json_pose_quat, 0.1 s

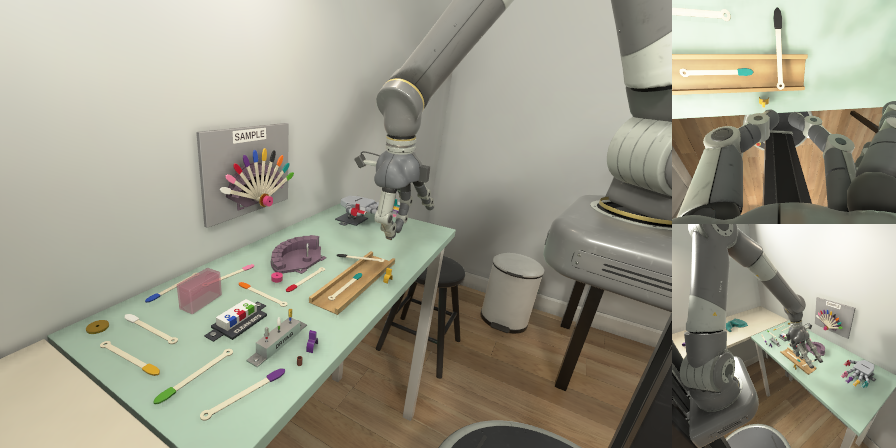R 462 124 123, 2 -12 -99, 11 -99 12, 12, tips 0 -19 176, 30 124 157, 0 16 178, -30 125 157. Camera 63 788 423, 61 -70 -37, -74 -67 6
{"arm": {"position": [0.462, 0.124, 0.123], "rotation": [0.062, 0.996, 0.058, 0.008], "gripper": 0.012, "thumb": [0.000, -0.019, 0.176], "index": [0.030, 0.124, 0.157], "middle": [0.000, 0.016, 0.178], "ring": [-0.030, 0.125, 0.157]}}

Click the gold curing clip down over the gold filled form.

{"arm": {"position": [0.443, 0.148, 0.100], "rotation": [0.057, 0.997, 0.053, 0.004], "thumb": [0.000, -0.019, 0.175], "index": [0.030, 0.125, 0.157], "ring": [-0.030, 0.124, 0.157]}}
